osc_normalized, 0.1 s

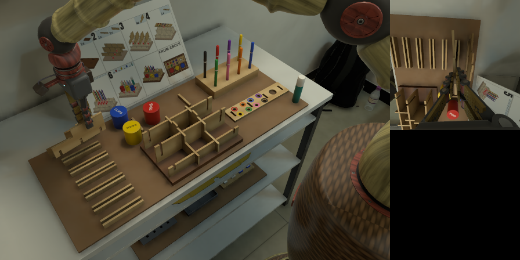R 791 106 915, 2 0 -100, 96 -28 2, 5. Base. Camera 182 521 1604, 35 -58 -74, -86 -51 -1

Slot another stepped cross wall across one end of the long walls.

[-0.075, -0.039, 0.058, -0.003, -0.009, 0.168, 1.00, 0.000, 0.000, 0.000]
